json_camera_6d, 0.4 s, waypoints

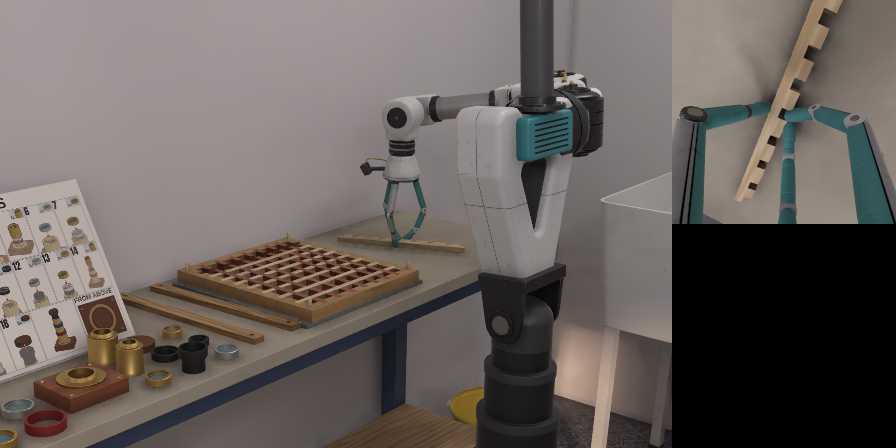R 148 38 2441, 0 96 26, 44 -24 87, 14, tips 0 -23 199, 5 5 196, -5 10 197. Base. Camera 689, 0 -97 -26
{"arm": {"position": [0.148, 0.038, 2.441], "rotation": [-0.897, -0.120, 0.425, 0.442, -0.235, 0.866], "gripper": 0.014, "thumb": [0.000, -0.023, 0.199], "index": [0.005, 0.005, 0.196], "middle": [-0.005, 0.010, 0.197]}, "base": [0.000, 0.000, 0.000]}

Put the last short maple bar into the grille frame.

{"arm": {"position": [0.187, 0.047, 2.403], "rotation": [-0.844, -0.144, 0.517, 0.536, -0.220, 0.815], "gripper": 0.000, "thumb": [0.000, -0.011, 0.196], "index": [0.003, 0.002, 0.195], "middle": [0.000, 0.000, 0.194]}, "base": [0.000, 0.000, 0.000]}
